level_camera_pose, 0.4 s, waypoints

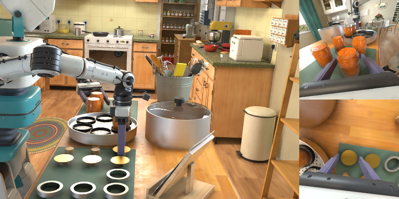R -81 523 1248, 0 100 0, 3 0 -100, 81. L -243 515 1793, 47 34 -81, -87 -1 -50, 98. Camera 561, 1 26 97, 100 -5 0
R480631562500600500503500400081 L439629698547534419413499450098

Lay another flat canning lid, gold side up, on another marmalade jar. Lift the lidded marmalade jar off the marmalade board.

R480631562500600500502500400041 L439629698547534419414500450058
